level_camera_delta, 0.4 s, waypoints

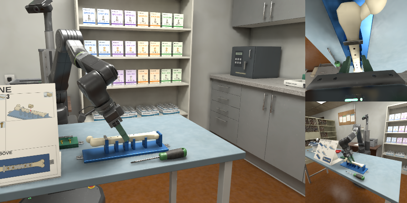R -102 313 833, 47 87 17, -34 0 94, 34. Base. Camera 1227, 0 21 98, 100 -1 0

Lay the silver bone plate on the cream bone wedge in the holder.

R499495502500501500500 B500500500
